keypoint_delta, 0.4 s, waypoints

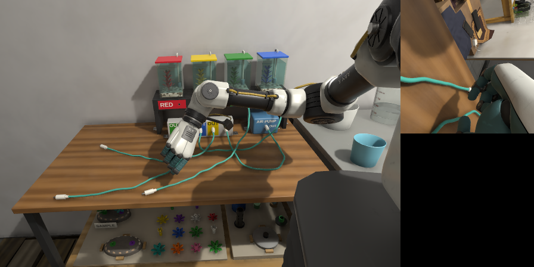R -100 424 583, -57 82 12, -6 10 -99, 14, tips 17 27 106, 17 68 107, 6 44 74, -10 40 66, -21 39 60. Base. Camera 466, -2 48 88, 100 4 0

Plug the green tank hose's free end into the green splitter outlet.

R500500499499499505499501496t500500500i500501500m500500500r500500499l500500499 B561496520
